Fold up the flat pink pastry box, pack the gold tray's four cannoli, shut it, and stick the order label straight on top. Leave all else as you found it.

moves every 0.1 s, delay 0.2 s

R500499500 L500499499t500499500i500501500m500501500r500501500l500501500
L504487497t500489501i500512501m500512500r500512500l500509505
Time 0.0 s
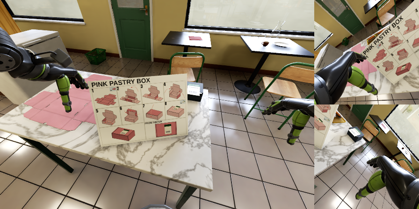C543 R605587316500600500501500600096t515488623i521606624m504606625r487607622l472604602e637545223 L435571333500600499499499400096t515512623i521394624m504394625r487393622l472396602e379559272

L510469492i500513501l500508504
L518463497502499497500t500485501i500513501m500512500r500512500
L524470510504499493500t500487500i500512500m500512500r500512500l501511504
L528478522504499490500t500487500i500511500m500512500r500512500l500513502
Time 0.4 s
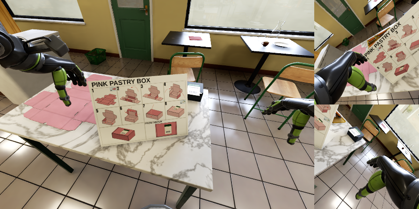C543 R605586316500600500501500600096t515488623i521606624m504606625r487607622l472604602e637545223 L440561331502600501500501400078t515500624i521408626m504406625r488405622l472406607e382555278

L531484530505499488500t500488500i500510500m500512500r500512500l500513501
L533490533507498487500t500489500i500511500m500512500r500512500
R499499499 L533495532507498487500t500498500i500501500m500501500r500506500l500502499
L534499532508498486500t501488498i500507499m500503499r500506500l500503500
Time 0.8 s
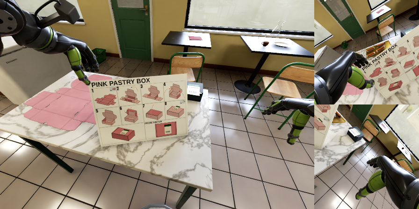C543 R605587316500600500501500600096t515488623i521606624m504606625r487607622l472604602e637545223 L454554344518598508503508400048t515485624i521422626m504421625r488421622l473421609e391554289

L535503531508498486500t500497500i500504500m500505500l500504500
L534509530508498486500t500497500m500505500r500503500l500503500e514515512
L534514530508498486500t499502501i500501500m500501500
L533518528508498486500t500490499i500506499m500501500
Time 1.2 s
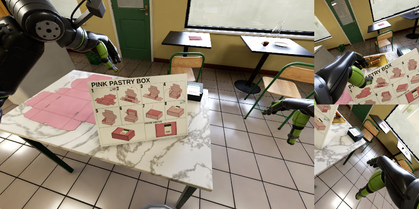C543 R605587316500600500501500600096t515488623i521606624m504606625r487607622l472604602e637545223 L470555359537591520508518402037t515479624i521427626m504426625r488426622l473425609e398559296

L533521528507498486500t500499500i500500499
L524516520505498489500t500501500i500499500
L510507507503499495500
L500501499
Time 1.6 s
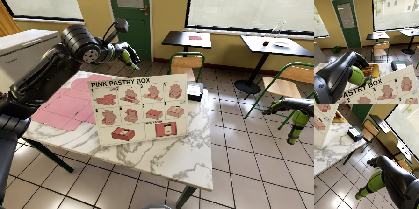C543 R605587316500600500501500600096t515488623i521606624m504606625r487607622l472604602e637545222 L483562370551581528514524404032t515475624i521430625m504427625r488427622l473425609e404567300

hold
hold
hold
hold
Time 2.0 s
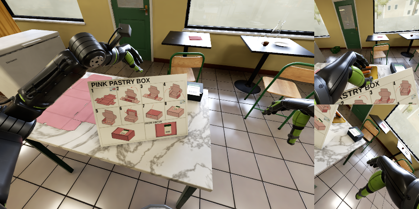C543 R605586316500600500501500600096t515488623i521606624m504606625r487607622l472604602e637545223 L485563371553579530516526405036t515478624i521428625m504427625r488427622l473425609e405570300

L498499499
L498498499
hold
hold
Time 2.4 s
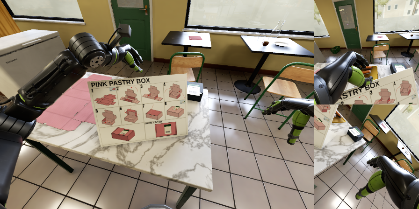C543 R605587316500600500501500600096t515488623i521606624m504606625r487607622l472604602e637545222 L484563371553579530516526405036t515478624i521428625m504427625r488427622l473425609e405570300

L499501498
L500508493
L500517489
L500519488
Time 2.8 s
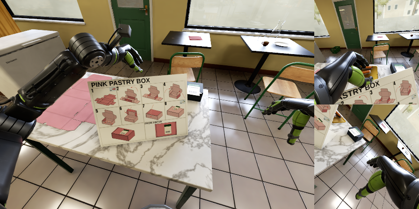C543 R605587316500600500501500600096t515488623i521606624m504606625r487607622l472604602e637545222 L485565370553579530516526405036t515478624i521428625m504427625r488427622l473425609e405571300

L500519488
L500518488
L501516489
L500509493
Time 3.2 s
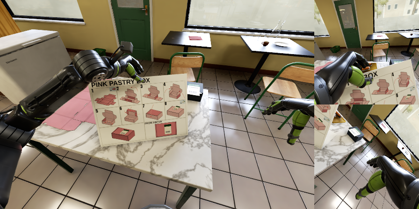C543 R605587316500600500501500600096t515488623i521606624m504606625r487607622l472604602e637545223 L485573365553579530516526405036t515478624i521428625m504427625r488427622l473425609e402576296

hold
hold
hold
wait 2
L499498499
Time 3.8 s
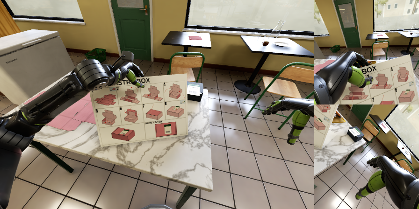C543 R605587316500600500501500600096t515488623i521606624m504606625r487607622l472604602e637545222 L486576364553579530516526405036t515478624i521427625m504427625r488427622l473425609e402578296

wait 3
Lt500495500i500505500m500505500r500505500l500505500
hold
Li500499500m500505500r500505500l500505500
L499499498t500496500i500498500m500505500r500505500l500505500
Lt500496500m500505500r500505500l500505500
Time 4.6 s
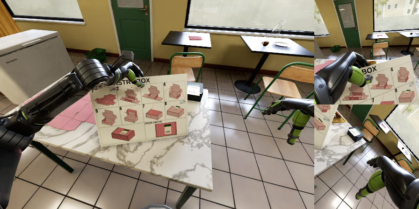C543 R605587316500600500501500600096t515488623i521606624m504606625r487607622l472604602e637545222 L486576364553579530516526405028t515474624i521429626m504432625r488432622l473430609e402578296

Lm500505500r500505500l500505500
Lt500496500m500505500r500505500l500505500
Lt500496500m500500499r500505500l500505500
Lm500499500r500505500l500505500
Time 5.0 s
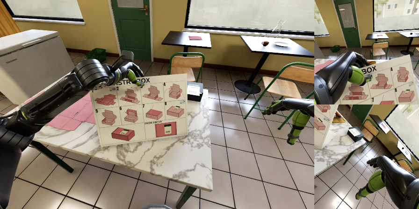C543 R605587316500600500501500600096t515488623i521606624m504606625r487607622l472604602e637545222 L486576364553579530516526405023t515470624i521427626m504437626r488438622l472436609e402578296

Lt500496500r500505500
Lt500496500r500505500l500499500
Lt500496500r500505500
Lt500496500r500505500
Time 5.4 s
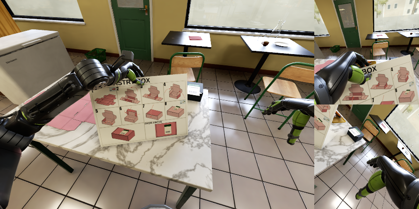C543 R605587316500600500501500600096t515488623i521606624m504606625r487607622l472604602e637545222 L486576364553579530515526405019t515465624i521427626m504436626r488444622l472439609e402578296

Lt500496500r500501500
Lt500496500r500500499
Lt499496500
Lt500499500i500501500m500501500r500495500l500498500
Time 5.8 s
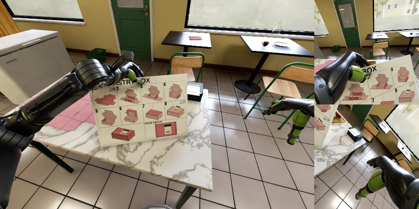C543 R605587316500600500501500600096t515488623i521606624m504606625r487607622l472604602e637545222 L486576364553579530515526405015t516461624i521427626m504436626r487446622l472438609e402578296

Lt500493497i500506499m500504499r500493500l500499500
Lt502484493i500512498m500507498r500495500l500501500
Lt503475488i499516496m500509497
Lt502482491r500501499
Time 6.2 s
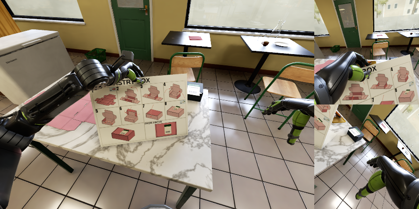C543 R605587316500600500501500600096t515488623i521606624m504606625r487607622l472604602e637545222 L486576364553579530515526405003t516453622i521431625m504439625r487440622l472437609e402578296

Lt501483491i500514496r500502499
Lt501482490i500515495m501507496
Li500516495m501508496r501503499l500501500
hold
L499498499
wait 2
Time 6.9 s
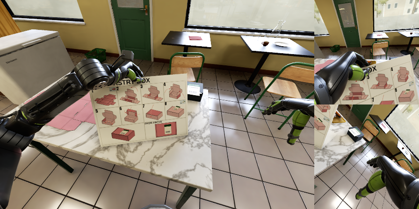C543 R605587316500600500501500600096t515488623i521606624m504606625r487607622l472604602e637545222 L486576364553580529515525404000t517450621i521432625m504440625r488443620l472438609e402578296

Lt500483491l501500500
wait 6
L499498499
Lt499483491l500501499
hold
hold
L500494489
L502488479e495493499
L502486476
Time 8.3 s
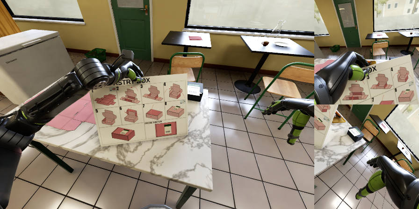C543 R605587316500600500501500600096t515488623i521606624m504606625r487607622l472604602e637545222 L486575362553579530515525404000t517450621i521432625m504440625r488443620l473439608e402577296

L502485476
L502484477t499483492i500513497
L502482479
L502476483501502500500
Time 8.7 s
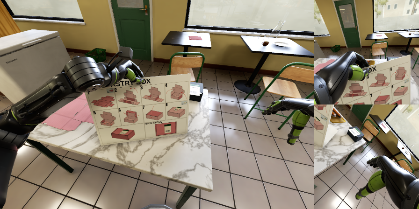C543 R605587316500600500501500600096t515488623i521606624m504606625r487607622l472604602e637545223 L488569352553579530516526405000t516450621i521435624m504441625r488443620l473439608e401574296

L504471488500504500500t499482491m500509497r500502499
L510479490500508500500
L516492491500513500500
L518499491500515500500t500480490r500501500
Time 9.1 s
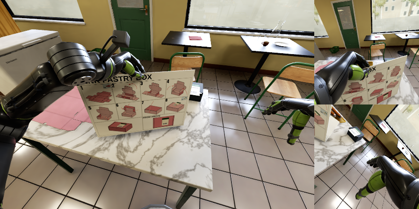C543 R605587316500600500501500600096t515488623i521606624m504606625r487607622l472604602e637545223 L491559346555579527509526404000t515451622i521436625m504441625r488443620l473439608e403569299

L518499491500516500500
L518499491500516500500
L518499492500515500500
L518499491501515499500i499512496m501510495r500502499e505501503
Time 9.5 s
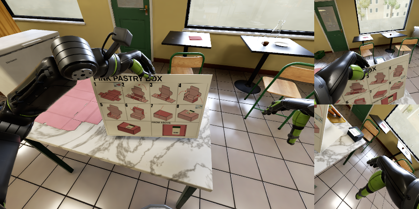C543 R605587316500600500501500600096t515488623i521606624m504606625r487607622l472604602e637545222 L500559342559579513486525404000t515450622i521436625m504441626r488443621l473439608e405570300

L519499491501516499500
L519499491500516500500
L518499491500515500500
L518499491500515500500
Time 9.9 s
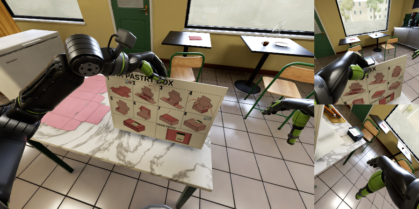C543 R605587316500600500501500600096t515488623i521606624m504606625r487607622l472604602e637545222 L509560338561579498464526410000t515450622i520436625m504441625r488444620l473439608e409571302

L519500491500515500500
L519499491500515500500
L519499490501516500500
L519499490501516500500
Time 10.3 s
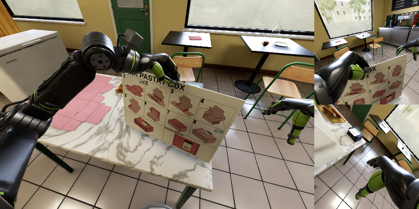C543 R605587316500600500501500600096t515488623i521606624m504606625r487607622l472604602e636545222 L518560335559579484444525421000t515450622i520436625m504441625r488444620l473439608e415572306

L519499491500515500500
L520499491500515500500
L520499491500515500500
L519499491500515500500
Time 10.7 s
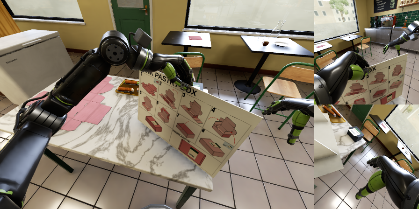C543 R605587316500600500501500600096t515488623i521606624m504606625r487607622l472604602e636545222 L526560331554579472429526435000t515450622i520436625m504441625r488444620l473439608e422573308

L519499490500515499500
L519501491500514499500
L516504492501513500500
L510510495501508500500
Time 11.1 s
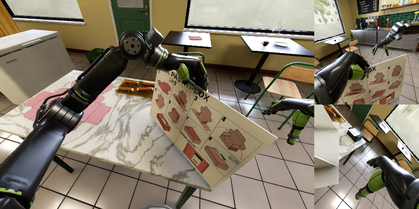C543 R605587316500600500501500600096t515488623i521606624m504606625r487607622l472604602e636545222 L536561327546579459415526455000t515450622i520436625m504441625r488444620l473439608e436573312

L504516498
L500516500500500500500
L501512501
L507510503
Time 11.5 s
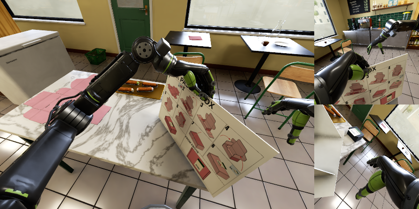C543 R605587316500600500501500600096t515488623i521606624m504606625r487607622l472604602e636545222 L539567326543579456411526462000t516450622i520436625m504441625r488444620l473439608e439577312

L513512505t498482491i500513496
L516513506
L516513505t497485492i500515495m501512494
L515514503
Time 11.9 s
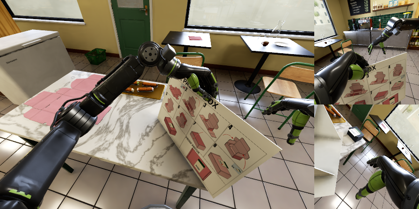C543 R605587316500600500501500600096t515488623i521606624m504606625r487607622l472604602e636545223 L544570329544579456412527461000t517447621i520433625m504440625r488443620l473439608e444577312

L514514502
L515515502t496487493i500518494
L514514503
L508509501
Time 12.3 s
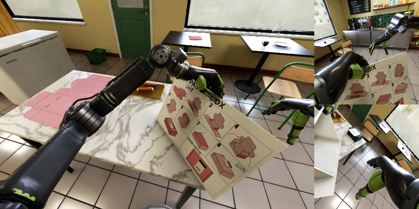C543 R605587316500600500501500600096t515488623i521606624m504606625r487607622l472604602e636545223 L551573331543579456412527461000t518447621i520431625m505440626r488444620l473439608e450577312

Lt494488493i500520494
hold
L498504497
R499498499 Lt496491496i500516496m500510496
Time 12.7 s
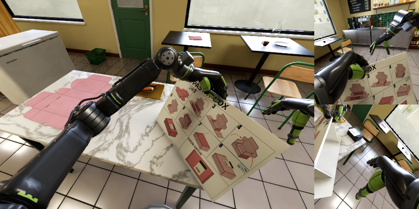C543 R605587316500600500501500600096t515488623i521606624m504606625r487607622l472604602e636545222 L553575332543579456412526461000t518447621i520431626m505440626r488444620l473439608e452577312

R499495500 L500505498t498497499i500505499m500503499
R498491501 Lt500501500i500499500m500499500r500499500l500499500
R498490501 L501504498t500504500i500497500m500497500r500496500l500496500
R498489501 L501502499t499506501i500496500m500495500r500496500l500494500
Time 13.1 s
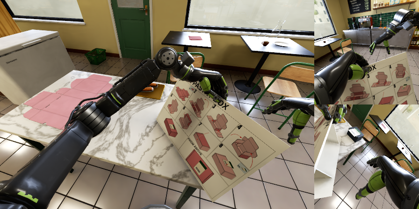C543 R605585316500600500501500600096t515488623i521606624m504606625r487607622l472604602e636546223 L554575332543579456412526461000t518447621i520428626m504438626r488444620l473439608e453577312

R499489501 L501500499t497526503i500490499m500489499r500490501l500490501
R499490501 L501498499t498525503i501490499m500491499r500490501
R498490501 L502496500t498520502i501492499m500495500r500491501
R498490501 L503494501i501501500m500501500
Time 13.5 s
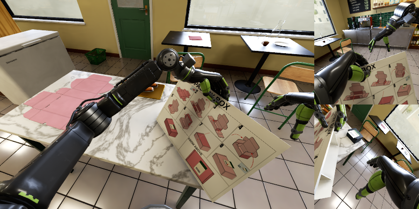C543 R605581317500600500501500600096t515488623i521606624m504606625r487607622l472604602e637547225 L555576332542579456411526461021t517461623i520421626m504430625r488436621l473431609e454577312

R499490501 L505489502i500507500e506484504
R499490501 L507483502t500502500i500511500l499500500e505476505
R498489501 L506478504501500500500i500511500e505473504
R498489501 L501476505502499501500e503471504
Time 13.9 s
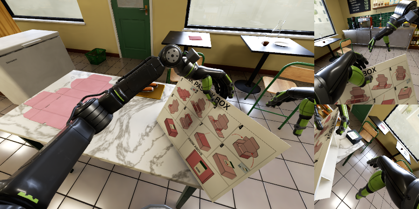C543 R604577318500600500501500600096t515488623i521606624m504606625r487607622l472604602e637548228 L558572334542579456411526461034t515475624i521423625m504429625r488430621l473428610e456571313

R498490501 L488479506505498501500e490479503
R498489501 L473483507507497502500i500501500e477487502
R498489501 L460488508509496502500e465492501
R498489501 L452490509511495503500
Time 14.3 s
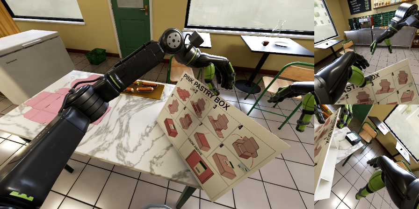C543 R604573319500600500501500600096t515488623i521606624m504606625r487607622l472604602e637550230 L555564337542582461412527461031t515476624i521430625m504430625r488430621l472428610e454563315

R498490501 L448492509511495503500
R499490501 L449491508511495503500e461500494
R499490501 L449492508511495504500
R499490501 L450492508511495504500
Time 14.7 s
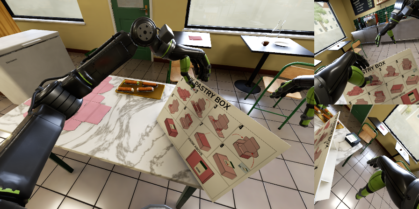C543 R604569320500600500501500600096t515488623i521606624m504606625r487607622l472604602e638552234 L534560341540589478414529459031t515476624i521430625m504430625r488430621l472428610e437560314

R499490501 L449492509512495504500
R499489501 L449492508512495504500
R498489501 L449494506510496503500
R498490501 L450497505509497503500
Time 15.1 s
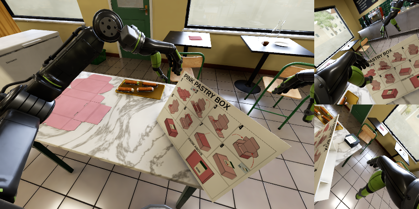C543 R604565321500600500501500600096t515488623i521606624m504606625r487607622l472604602e638555240 L509557346535594500416532457031t515476624i521430625m504430625r488430621l472428610e415560307

R499490501 L451501501507498504500
R499489501 L452505497505499504500e467503477
R499490501500499499500 L452509492503501504500e467504474
R498490501 L453513488501503504500
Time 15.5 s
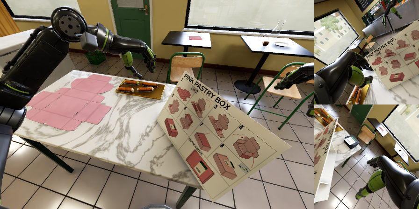C543 R604560321500600500501500600096t515488623i521606624m504606625r487607622l472604602e638557246 L487557347530595512415532458031t515476624i521430625m504430625r488430621l472428610e400561298

R498490501 L454516486500505504500
R499490501 L454519484499505504500
R499489500 L454520483498505504500
R499489500 L455519483498506504500
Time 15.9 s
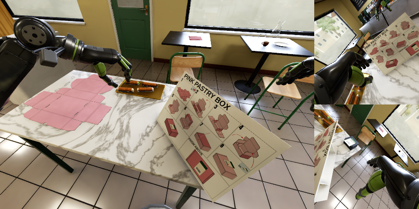C543 R604557322500600500500500600096t515488623i521606624m504606625r487607622l472604602e637558250 L469564342526596512412529462031t515476624i521430625m504430625r488430621l472428610e391564289

R499490501 L455519483498506504500
R499491501 L458518484497505504500
R499494500 L474510490
L492503496
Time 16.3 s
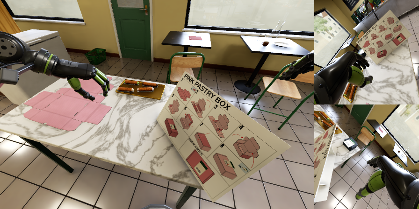C543 R604553323500600500500500600096t515488623i521606624m504606625r487607622l472604602e636558255 L449573335521597508408523469031t515476624i521430625m504430625r488430621l472428610e381567274

L500500499
hold
hold
hold
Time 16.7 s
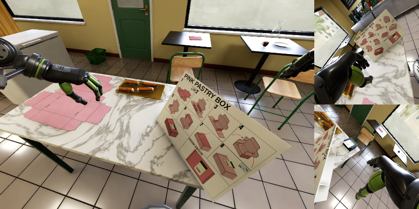C543 R603552323500600500500500600096t515488623i521606624m504606625r487607622l472604602e636558257 L445575333520598506407521470031t515476624i521430625m504430625r488430621l472428610e379567270

hold
R499498498
hold
hold
hold
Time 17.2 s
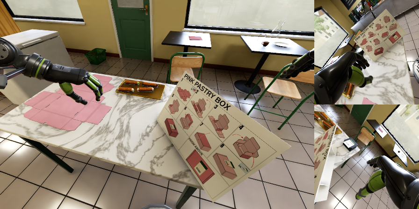C543 R603552323500600500500500600096t515488623i521606624m504606625r487607622l472604602e636558257 L445575333520598506407521470031t515476624i521430625m504430625r488430621l472428610e379567270

B500501500
B501505499
B501512497
B502518496
B503524495
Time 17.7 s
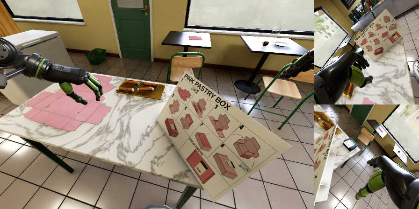C543 R603552323500600500500500600096t515488623i521606624m504606625r487607622l472604602e635558258 L445574333520598506407521470031t515476624i521430625m504430625r488430621l472428610e378567270

B503529494
B504535493
B505539492
B505544490
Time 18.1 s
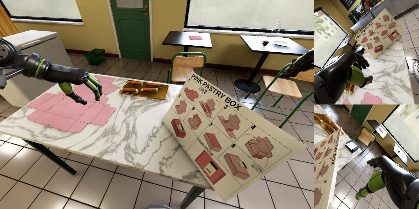C543 R603552323500600500500500600096t515488623i521606624m504606625r487607622l472604602e635558258 L445575333520598506407521470031t515476624i521430625m504430625r488430621l472428610e378567270

B505549489
B506553489
B507556488
B507559487
